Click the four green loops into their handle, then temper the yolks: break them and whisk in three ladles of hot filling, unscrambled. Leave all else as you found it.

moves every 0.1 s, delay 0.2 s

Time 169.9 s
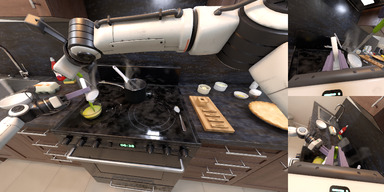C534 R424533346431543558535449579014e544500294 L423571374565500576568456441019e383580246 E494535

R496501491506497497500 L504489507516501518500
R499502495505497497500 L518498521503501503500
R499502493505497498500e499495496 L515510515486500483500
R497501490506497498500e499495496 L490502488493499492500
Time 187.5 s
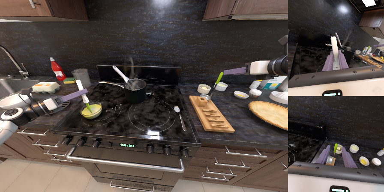C534 R618548377495547588600500506050e637536247 L417571367564501577569455443019e380579241 E494535

hold
hold
hold
R500500499
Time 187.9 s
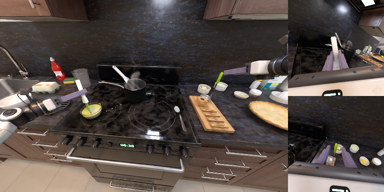C534 R618548377495547588600500506050e637536247 L417571367564501577569456443019e380579241 E494535

hold
hold
R500500500
hold
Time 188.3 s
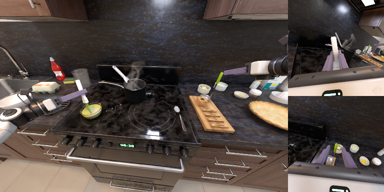C534 R618548376495547588600500506050e637536246 L417572367564501577569456443019e380579241 E494535

hold
hold
hold
hold
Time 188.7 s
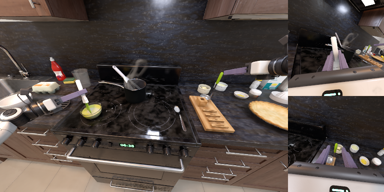C534 R618548376495547588600500506050e637536246 L417572367564501577569456443019e380579241 E494535

hold
hold
L515498517501500501500
L524498528501500500500
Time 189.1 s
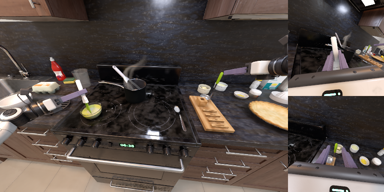C534 R618548376495547588600500506050e637536246 L417572367564501577569456443019e380579241 E494535

L505504504494500492500e501499503
L481509475490500488500e485496474
L485499482503500504500
L501488504517501520500
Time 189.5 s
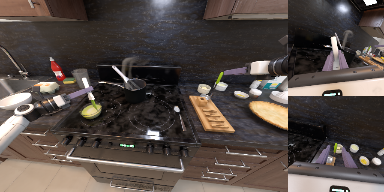C534 R618549376494548588600500506050e637536246 L420573370564501577566448446019e380579241 E494535

L498492500508500510500
L487501484493500491500
L497509494486500483500
L518512517487500484500
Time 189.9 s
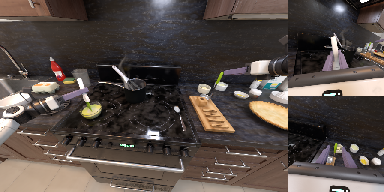C534 R618549376494548588600500506050e637536246 L416571366564501577571460442019e378579239 E494535

L527503531498500497500
L522491529509500511500
L502488505514499517500
L482492481513499515500e488497481
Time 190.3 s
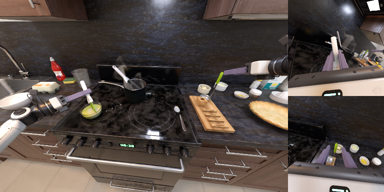C534 R618548376495548588600500506050e637536246 L422573372565500576563444446019e383580246 E494535

L473499469502500503500e482495470
L478504472491501489500e486495473
L499509495487501483500
L518511518489500486500
